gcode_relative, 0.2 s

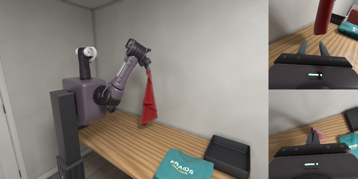R 570 -133 653, 61 0 -79, -14 -99 -11, 3. L 481 135 220, 60 -72 -34, -77 -64 0, 44. Base. Camera -413 -844 779, 73 64 -24, 66 -75 0

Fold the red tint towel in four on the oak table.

T1 G91 G1 X0.0 Y0.0 Z0.0 A0.0 B0.0 C0.0 S0.5
